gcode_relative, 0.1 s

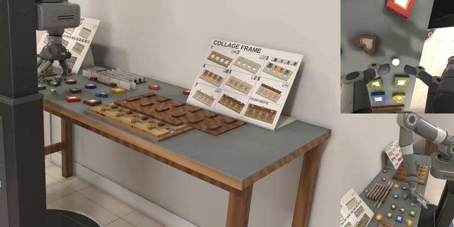R 264 204 41, -8 1 -100, -99 11 8, 32, tips 0 -29 157, 30 125 156, 0 26 160, -30 124 157. Base. Camera -941 -1239 539, 78 54 -32, 58 -81 6

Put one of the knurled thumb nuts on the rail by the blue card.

G91 G1 X0.1 Y0.4 Z-6.3 A0.0 B0.0 C0.3 S31.8
